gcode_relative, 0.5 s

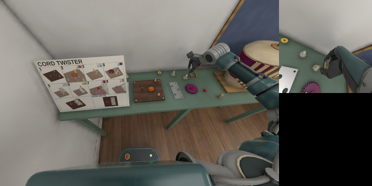R 601 -365 876, -1 1 -100, 99 -13 -1, 14, tips 15 27 124, 15 67 125, 6 43 74, -10 40 66, -21 39 59. Base. Camera 122 -8 1361, 53 -2 -85, -4 -100 0

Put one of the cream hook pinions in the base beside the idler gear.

G91 G1 X-1.2 Y-0.4 Z-29.5 A-0.4 B0.1 C-0.4 S13.5
